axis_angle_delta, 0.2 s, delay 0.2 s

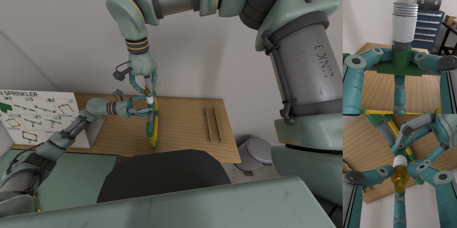R 448 43 304, -2 -1 -100, 94 34 -2, 23, tips 0 -19 146, 17 10 146, -17 10 147. L 449 46 202, -7 -100 -3, -83 3 56, 29, tips 0 23 146, 20 -7 146, -20 -12 145. Base. Head -7 53. Camera 100 -7 603, 60 -7 -80, -12 -99 0

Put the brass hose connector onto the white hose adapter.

right position: 0.0 -0.1 -0.7; rotation: 0.48 0.87 0.00 1.1; gripper: 0.9; thumb: 0.0 1.1 -0.5; index: -1.3 -0.7 -0.6; middle: 1.4 -0.9 -0.7
left position: 0.0 0.0 0.0; rotation: 1.00 0.09 -0.03 0.1; gripper: 1.4; thumb: -0.1 -3.3 -1.9; index: -4.1 1.9 -3.3; middle: 4.0 2.5 -3.7
base: 0.0 0.0 0.0
head: -0.1 0.0
